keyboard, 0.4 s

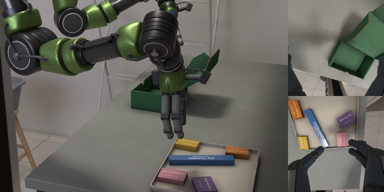R 85 427 968, 15 99 -5, -29 0 -96, 57, tips 0 -37 145, 12 37 146, -12 37 146. L 125 392 1587, 29 94 -15, 5 -17 -98, 126, tips 0 103 127, 12 -102 129, -12 -102 129. Base. Camera 558, 1 35 94, 100 -2 0

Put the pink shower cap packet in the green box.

R> a6 f42 s15 i2 j6 x1 thumb 0 -6 1 index 0 3 0 middle 0 2 0 L> f19 w16 k7 q9 j11
